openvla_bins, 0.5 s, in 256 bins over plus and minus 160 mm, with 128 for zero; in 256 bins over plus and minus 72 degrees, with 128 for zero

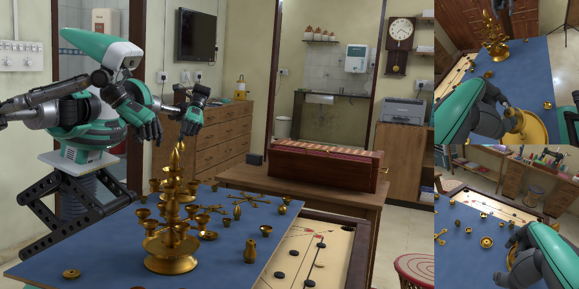R -199 -9 1254, 8 85 52, 93 12 -34, 29, tips 15 17 124, 15 77 125, 7 44 74, -10 40 66, -22 39 59. L -139 -23 1660, -40 91 12, -15 -20 97, 5, tips 18 -33 124, 17 -63 126, 6 -45 63, -10 -43 56, -22 -42 50. Base. Camera 581, 6 -98 -20

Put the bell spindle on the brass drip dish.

128 128 128 128 128 128 77 128 128 128 128 128 128 128 128 128 128 128 128 128 128 128 125 192 141 128 128 128 0 127 128 128 128 128 128 128 128 128 128 128 128 128 128 128 128 128 128
